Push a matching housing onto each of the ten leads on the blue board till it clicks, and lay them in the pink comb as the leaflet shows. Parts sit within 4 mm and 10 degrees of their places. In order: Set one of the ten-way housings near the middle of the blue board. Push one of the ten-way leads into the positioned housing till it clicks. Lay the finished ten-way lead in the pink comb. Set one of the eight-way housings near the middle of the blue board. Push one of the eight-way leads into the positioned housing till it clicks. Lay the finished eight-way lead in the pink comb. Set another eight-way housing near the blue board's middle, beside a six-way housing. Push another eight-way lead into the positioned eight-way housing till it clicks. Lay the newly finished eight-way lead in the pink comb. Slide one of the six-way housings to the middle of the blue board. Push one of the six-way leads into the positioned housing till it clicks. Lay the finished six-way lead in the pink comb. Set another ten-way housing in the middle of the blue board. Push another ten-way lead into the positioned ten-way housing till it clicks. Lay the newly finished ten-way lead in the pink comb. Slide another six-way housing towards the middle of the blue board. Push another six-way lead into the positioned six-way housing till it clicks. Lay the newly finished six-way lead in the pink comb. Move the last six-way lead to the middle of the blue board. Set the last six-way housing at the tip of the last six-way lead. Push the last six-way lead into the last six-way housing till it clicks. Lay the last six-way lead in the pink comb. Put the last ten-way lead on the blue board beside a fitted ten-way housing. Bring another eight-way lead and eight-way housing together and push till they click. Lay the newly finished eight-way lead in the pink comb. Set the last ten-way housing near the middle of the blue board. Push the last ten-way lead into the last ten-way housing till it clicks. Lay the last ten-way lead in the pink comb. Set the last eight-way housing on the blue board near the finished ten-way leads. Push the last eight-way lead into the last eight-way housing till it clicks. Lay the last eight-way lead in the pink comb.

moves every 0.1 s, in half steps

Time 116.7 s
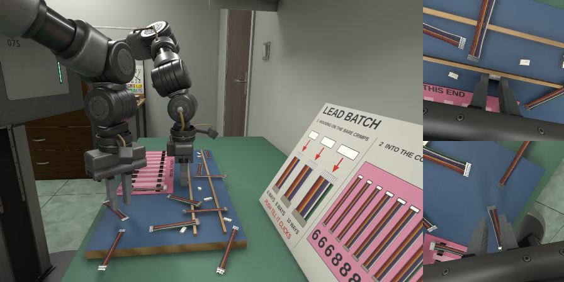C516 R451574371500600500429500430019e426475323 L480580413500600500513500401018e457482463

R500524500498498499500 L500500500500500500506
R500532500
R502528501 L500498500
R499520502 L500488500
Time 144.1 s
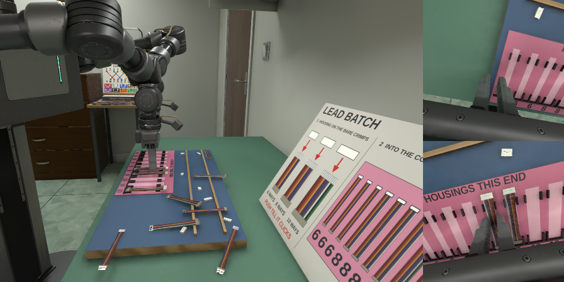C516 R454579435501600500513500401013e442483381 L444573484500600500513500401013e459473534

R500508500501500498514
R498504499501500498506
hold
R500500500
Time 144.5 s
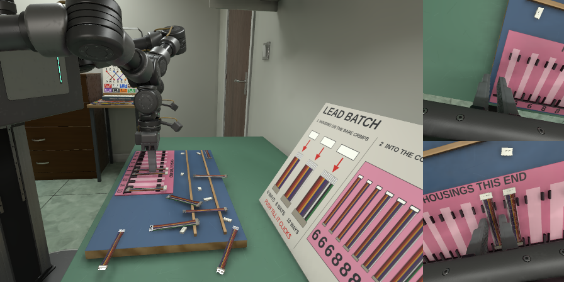C516 R454579434502600500513500401019e442484381 L444573484500600500513500401013e459473534

R500498500
R500490500
R499482497500498500496
R500474478500490500500
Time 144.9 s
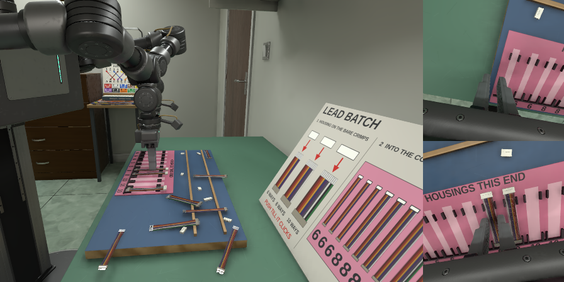C516 R454578434502600500514500401015e442482380 L444573484500600500513500401013e459473534

R501474451500476500500 L502500497500500500507
R503476411499456502500 L510500480500502500500
R503484378499438502500 L523498458500506500500e511490457
R503490359499430502500 L541498426502510501500
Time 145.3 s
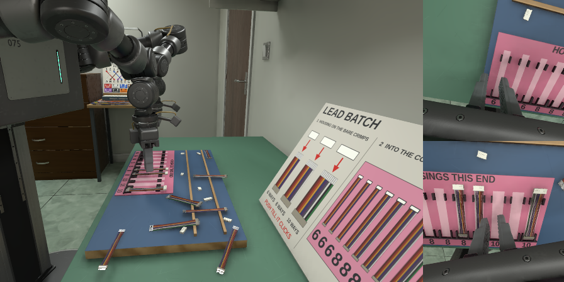C516 R454573420502600500540499408015e441477366 L446573480500600499511499401020e460472531

R503496356499428502500 L556498400502512501500
R503500359499428502500e467474383 L564500384500514500500
R502500358499428502500e459474387 L568500382498514499500
R502500358500428500500e452478390 L568500382498514499500
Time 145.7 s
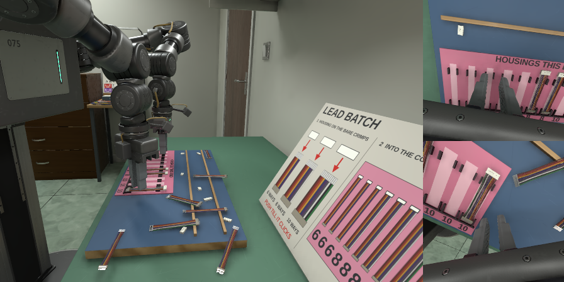C516 R455573391501600500578499438015e435472342 L458573459499600500502500400020e464472511

R502498361500428500500 L566500383498514499500
R503500359499426502500 L566500383499516497500
R502502365497430501500e444506406 L563502388499514497500
R502506391497444501500e454514424 L551504411500512500500
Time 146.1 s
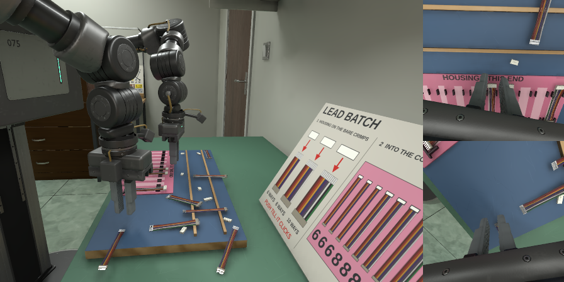C516 R455573361501600500599499487015e424470322 L472573434500600500491500400020e464474490

R500506423500460500500 L536504437500508500500
R501504462499478502500 L520504470
R500500488 L508502491
hold
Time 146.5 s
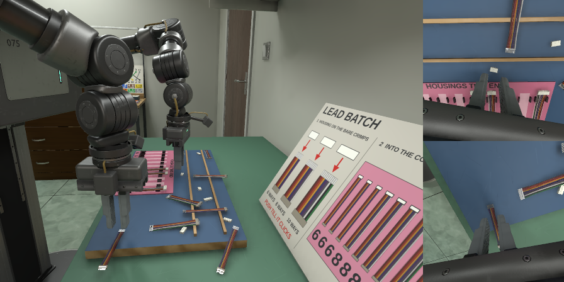C516 R456574353500600500600500500015e420471316 L475574428499600500489500401020e463476481

L501500503498500499500
L500500500
hold
R499506502 L500506500
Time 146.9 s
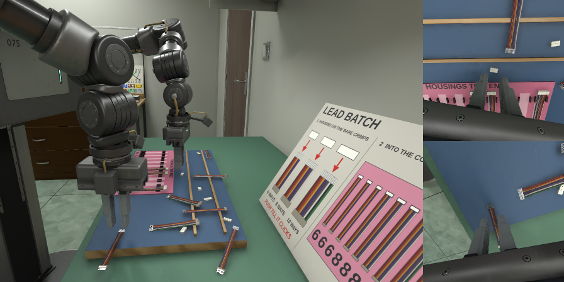C516 R456574353500600500600500500015e420471316 L475574428500600500488500401020e463476481

R498518503501498498500 L503518502
R498528503e503530495 L506528502
R500532500500498500500e504540493 L504528501
R501526498e505536496 L501522498
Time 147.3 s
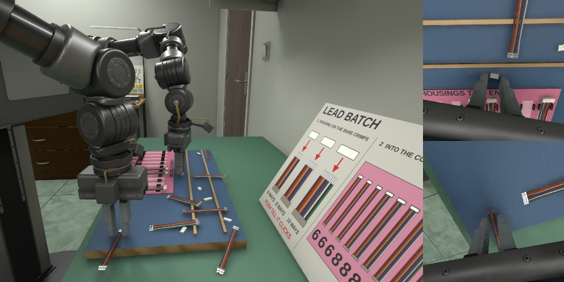C516 R455579354500600500600500501015e420476315 L476579428500600500489500401020e463479481

R498514499 L500514500
R499506502
hold
R500500500500500500485 L500500500500500500480
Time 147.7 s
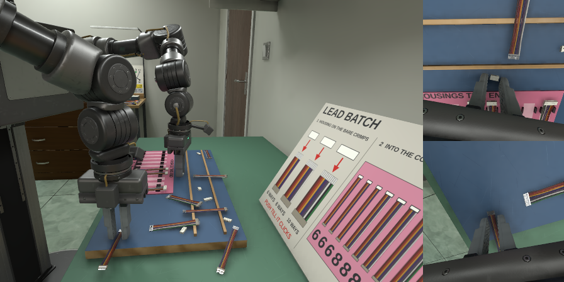C516 R455580354500600500600500501015e421479315 L476580428500600500488500401020e463480481

R500500500
hold
hold
hold
hold
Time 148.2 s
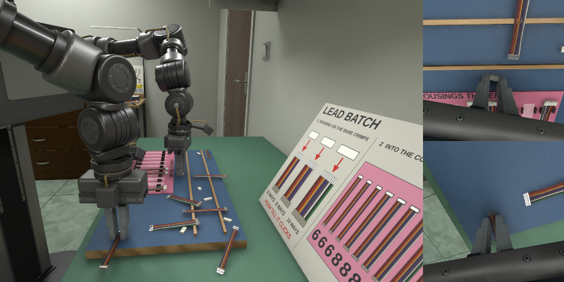C516 R455580354500600500600500501009e421479315 L476580428500600500488500401014e463480480

L500494500
L500482500
L503478492500494500500
L509486479500480500500
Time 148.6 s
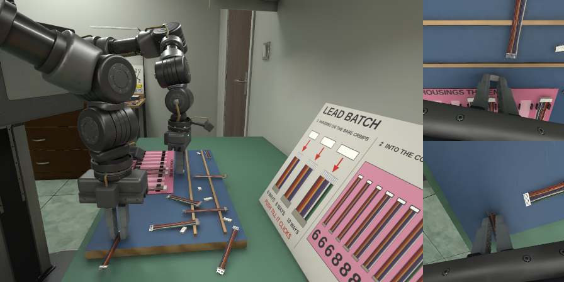C516 R455580354500600500600500501009e421479315 L477577427500600500491500400014e463479480

L514496468500470500500
L518500464501464498500
L514504471501472498500
L508514484
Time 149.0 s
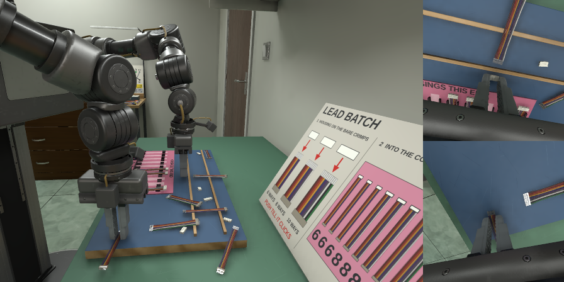C516 R455580354500600500600500501009e421478315 L479577422500600500511500401014e462481474

L502518497498496499500
L500516500
L499508502500500500514
L500502500502500501506
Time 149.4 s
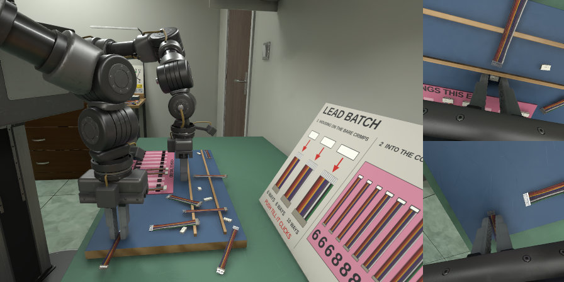C516 R455580354500600500600500501009e421479315 L480580421500600500512500401019e462483474

hold
hold
hold
hold
R500494500 L500494500
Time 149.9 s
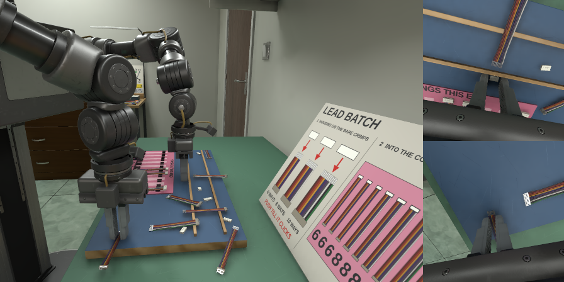C516 R455580354500600500600500501009e421478315 L480580421500600500513500401020e462484473

R500482500 L500482500
R504470512500508500500 L492472509e500470514
R509466534498520499500 L478468524
R517470569497542501500 L456472550
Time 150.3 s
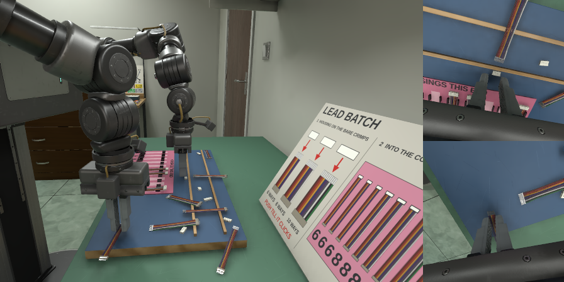C516 R456576356500600500600500496009e421476316 L478576423500600500512500401020e462479475

R527478606496564502500 L435480577
R535488633496580502500 L422488595
R539494642494588501500e567510625 L416494600
R538498639494588501500 L413502601
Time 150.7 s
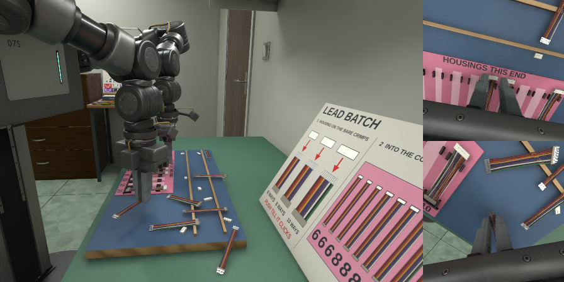C516 R461573376499600498589500455009e433477336 L466573437501600500513500401020e464475493

R537500641496588502500e549514637 L411510600e505500584
R536504638498588503500e538514637 L423516586e502506563
R539508642499590502500e527520642 L439522568e502514544
R535516623499578502500e514518629 L463526543e504520527
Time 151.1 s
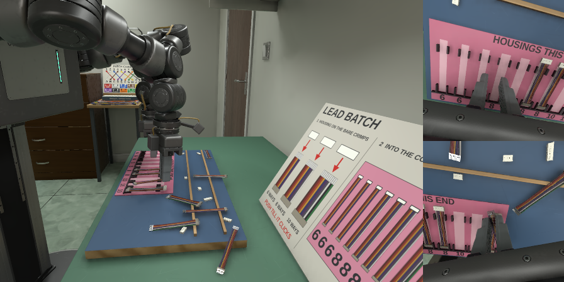C516 R470573407494600497541500409009e441480363 L449576456501600500512500401020e465476506

R526522591499558502500e508522598 L484522518e504518512
R516524553500536500500e503522562 L496516502e503512502
R506522523 L499510497500500500500e501508498
R502516504501504498500 L499506497
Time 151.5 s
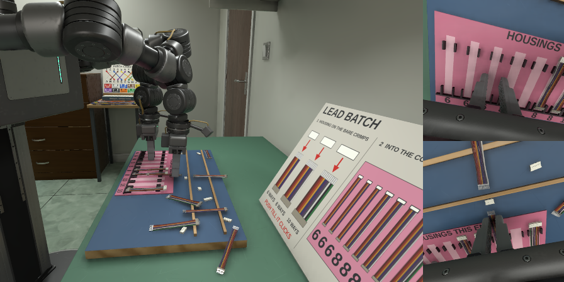C516 R474578421493600499513500401009e442484378 L447579458500600500512500401020e465479508

R501510498
R499506497
hold
hold
